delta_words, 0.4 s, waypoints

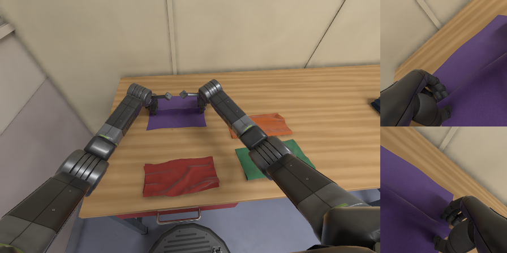R 56 574 588, 0 100 1, -6 -1 100, 37, tips 16 26 123, 21 77 125, 4 79 125, -12 77 122, -28 79 109. L -174 575 569, -1 100 1, 5 1 -100, 16, tips 16 -35 122, 21 -63 124, 4 -69 124, -12 -65 122, -27 -67 109. Base. Head -6 49. Camera 1389, 0 77 63, 100 0 0

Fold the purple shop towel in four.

R right 1 down 5 near 2 tipaway 0 open 18t499484501i500507500m500506500r500508500l500508500 L down 4 near 1 tipaway 0 open 14t499512502i500492501m500497501r500493500l500494500 B500500500
